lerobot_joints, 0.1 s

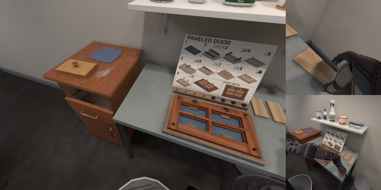R joints 51 121 -100 92 65 -49 110, 66 -686 40, 1 1 -100, -45 -89 -1, 66, tips 12 0 104, 20 78 106, 5 79 105, -8 34 55, -18 33 50. Torso joints 596. Base. Camera 127 -18 516, 66 -11 -74, -17 -98 0
{"j1.pos": 51.0, "j2.pos": 121.0, "j3.pos": -99.9, "j4.pos": 91.7, "j5.pos": 64.8, "j6.pos": -49.3, "j7.pos": 110.3, "grip.pos": 82, "thumb_x.pos": 12.3, "thumb_y.pos": 0.0, "thumb_z.pos": 104.2, "index_x.pos": 19.9, "index_y.pos": 78.4, "index_z.pos": 105.7, "middle_x.pos": 5.2, "middle_y.pos": 78.5, "middle_z.pos": 105.2, "ring_x.pos": -8.5, "ring_y.pos": 34.1, "ring_z.pos": 55.3, "little_x.pos": -18.1, "little_y.pos": 32.9, "little_z.pos": 49.7, "t1.pos": 596.1, "forward.pos": 0.0, "left.pos": 0.0, "turn_left.pos": 0.0}

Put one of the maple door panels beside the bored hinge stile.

{"j1.pos": 51.1, "j2.pos": 119.6, "j3.pos": -101.4, "j4.pos": 90.5, "j5.pos": 64.0, "j6.pos": -48.8, "j7.pos": 111.6, "grip.pos": 82, "thumb_x.pos": 12.4, "thumb_y.pos": -0.3, "thumb_z.pos": 104.2, "index_x.pos": 19.9, "index_y.pos": 78.6, "index_z.pos": 105.7, "middle_x.pos": 5.2, "middle_y.pos": 78.7, "middle_z.pos": 105.2, "ring_x.pos": -8.5, "ring_y.pos": 34.2, "ring_z.pos": 55.3, "little_x.pos": -17.8, "little_y.pos": 32.9, "little_z.pos": 49.7, "t1.pos": 596.1, "forward.pos": 0.0, "left.pos": 0.0, "turn_left.pos": 0.0}
